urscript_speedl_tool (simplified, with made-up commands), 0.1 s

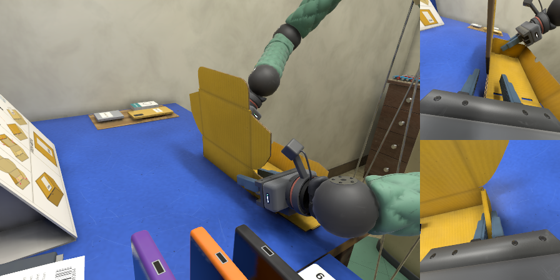R 37 307 699, -57 74 -35, -52 0 85, 9. L 100 302 503, -51 27 82, 85 1 53, 46. Base. Camera 1145, 1 40 92, 100 -3 0

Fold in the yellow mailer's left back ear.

right: speedl(in_tool([0.000, 0.000, 0.000, 0.00, 0.00, 0.00]), a=5)
right: rq_move(255)
left: speedl(in_tool([-0.024, 0.004, -0.075, 0.01, -0.08, 0.02]), a=5)
left: rq_move(149)
set_base([0.000, 0.000, 0.00])
